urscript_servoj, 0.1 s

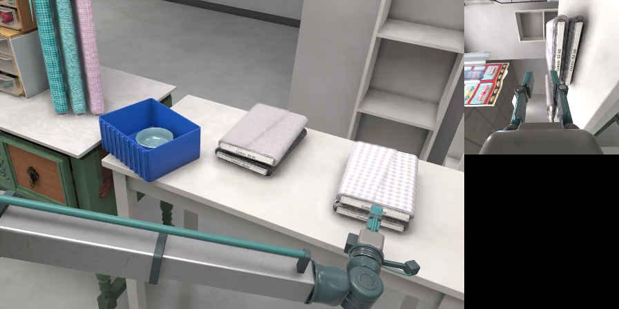R joints 66 81 264 264 93 -70 -10, 669 -880 103, 100 6 0, 0 0 -100, 30. Torso joints 670. Base. Camera -162 -865 776, 76 33 -57, 43 -90 6
servoj([1.1572, 1.4114, 0.264, 0.264, 1.6283, -1.2204, -0.1721])
rq_move(175)
set_torso([0.670])
set_base([0.000, 0.000, 0.0000])

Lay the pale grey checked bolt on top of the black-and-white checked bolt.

halt
